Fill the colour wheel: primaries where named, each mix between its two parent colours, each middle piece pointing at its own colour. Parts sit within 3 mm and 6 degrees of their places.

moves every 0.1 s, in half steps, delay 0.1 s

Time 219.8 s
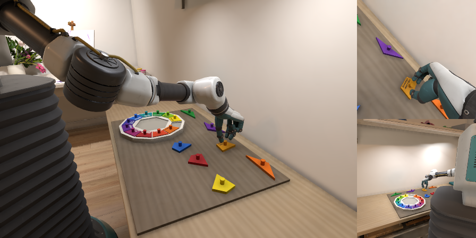C523 R539591413500600500579500561022t515528625i524566626m506565625r490540566l479539559e458523351

R499520504t500506500i500493500m500495500
R497512500
Rt500506499i499493499m500495500
R497498500t500506499i499493499m500495500
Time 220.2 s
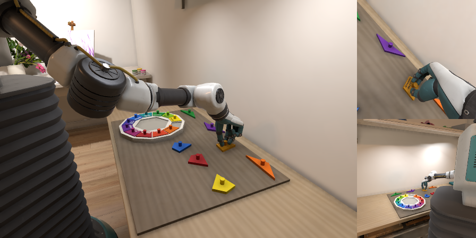C523 R539594414500600500579500561011t515533625i524559626m506561625r490540566l479539559e456526353

Rt500505500i500494500m500495500
Ri500495500m500495500
Rt501500500i500499500m500499500
R499486499t501501499i499500499r500500499l500500499
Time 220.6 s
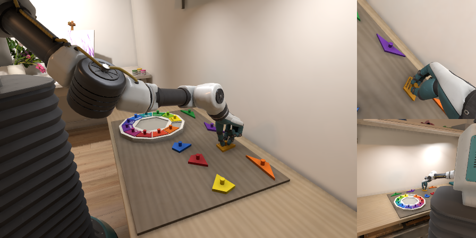C523 R539594414500600500579500561005t515535625i524555626m506557626r490540566l479539559e456526353

R497472500m500500499r500500498
R490452508501496499500t500502499
R477442519501490499500l500500499
R450444543500476497500r500500499
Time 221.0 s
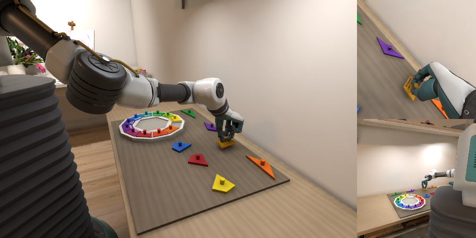C523 R538588415500600500578500563006t515535624i523556625m506558625r490540564l478539558e459520349

R425456567500462494500i500499500
R403474588500450494500
R397488595500446492500
R394496598498444493500
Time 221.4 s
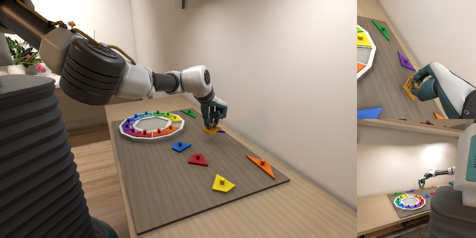C523 R523583429504600500557498582006t515535624i524556626m506558625r490540563l478539558e458519347

R394496598498444493500
R397496598498444493500
R402496592498448493500
R420498576497458494500
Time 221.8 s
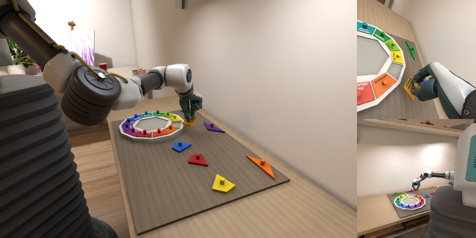C523 R504582447510600501524497597006t515535624i524556626m506558625r490540563l478539558e451534356

R437498557498468496500
R459504536499480499500
R477512519499488499500
R492516506
